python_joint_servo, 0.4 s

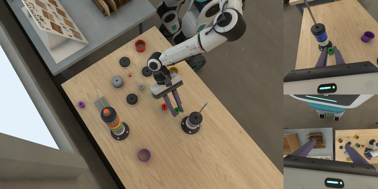R joints 128 4 -82 90 -51 98 -88, 300 53 482, 0 0 -100, 0 100 0, 128. L joints 82 62 -121 83 -129 80 135, 413 621 90, -8 70 -71, 99 11 0, 27. Torso joints 387. Base. Camera 632 824 1132, -10 -31 -94, -91 41 -4
right.servo_j([2.236, 0.069, -1.439, 1.569, -0.898, 1.718, -1.544])
right.gripper.move(0.128)
left.servo_j([1.429, 1.088, -2.108, 1.449, -2.246, 1.392, 2.362])
left.gripper.move(0.027)
torso.move(0.387)
base.move(0.000, 0.000, 0.000)

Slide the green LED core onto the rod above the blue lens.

right.servo_j([2.236, 0.069, -1.439, 1.570, -0.899, 1.717, -1.543])
left.servo_j([1.637, 1.285, -2.042, 1.719, -2.313, 1.564, 2.153])
left.gripper.move(0.022)
